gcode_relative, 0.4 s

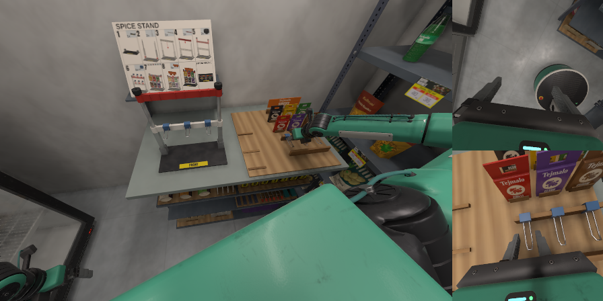R 485 -601 931, 50 -15 -85, -29 -96 0, 34. L 343 438 823, 0 0 -100, 0 -100 0, 110. Base. Head -26 49. Camera 123 -34 1488, 59 -28 -75, -43 -90 0

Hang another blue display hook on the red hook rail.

T1 G91 G1 X4.9 Y-0.9 Z-6.9
